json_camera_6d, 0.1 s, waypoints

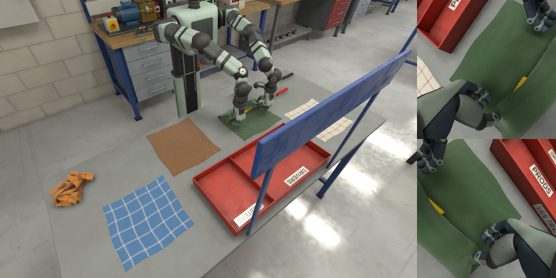R 136 -116 1123, -38 13 92, 43 90 5, 25, tips 13 21 104, 18 58 105, 4 58 105, -10 59 102. L 288 -196 1200, -38 12 92, -43 -90 -6, 25, tips 13 -20 104, 18 -58 105, 3 -58 105, -10 -58 102. Base. Camera 770, -1 -69 -72
{"right": {"position": [0.136, -0.116, 1.123], "rotation": [0.818, -0.413, 0.400, 0.430, 0.901, 0.051], "gripper": 0.025, "thumb": [0.013, 0.021, 0.104], "index": [0.018, 0.058, 0.105], "middle": [0.004, 0.058, 0.105], "ring": [-0.010, 0.059, 0.102]}, "left": {"position": [0.288, -0.196, 1.200], "rotation": [-0.820, 0.417, -0.393, -0.431, -0.901, -0.057], "gripper": 0.025, "thumb": [0.013, -0.020, 0.104], "index": [0.018, -0.058, 0.105], "middle": [0.003, -0.058, 0.105], "ring": [-0.010, -0.058, 0.102]}, "base": [0.000, 0.000, 0.000]}

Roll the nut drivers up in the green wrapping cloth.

{"right": {"position": [0.139, -0.120, 1.116], "rotation": [0.819, -0.411, 0.400, 0.448, 0.894, 0.001], "gripper": 0.026, "thumb": [0.013, 0.021, 0.104], "index": [0.018, 0.059, 0.105], "middle": [0.004, 0.059, 0.105], "ring": [-0.010, 0.059, 0.102]}, "left": {"position": [0.290, -0.199, 1.193], "rotation": [-0.818, 0.419, -0.394, -0.452, -0.892, -0.010], "gripper": 0.026, "thumb": [0.012, -0.020, 0.104], "index": [0.017, -0.058, 0.105], "middle": [0.003, -0.059, 0.105], "ring": [-0.010, -0.058, 0.102]}, "base": [0.000, 0.000, 0.000]}
